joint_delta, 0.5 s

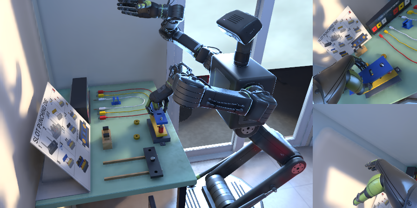R joints 116 52 -61 122 -144 89 -24, 468 -206 564, 85 51 17, 51 -86 2, 96, tips 15 -12 123, 21 106 124, 4 106 125, -13 107 122, -28 104 102. L joints 111 9 -97 119 72 -91 111, 376 -42 121, 0 2 -100, -100 -1 0, 44, tips 15 -16 124, 24 -75 126, 7 -75 126, -10 -43 56, -22 -42 51. Torso joints 305. Camera 608 1001 815, -18 -83 -52, -98 21 0

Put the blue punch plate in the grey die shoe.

R501499500499500500500500 L483491466506469516524485t504458485i498522494m499521492r500500500l500500500
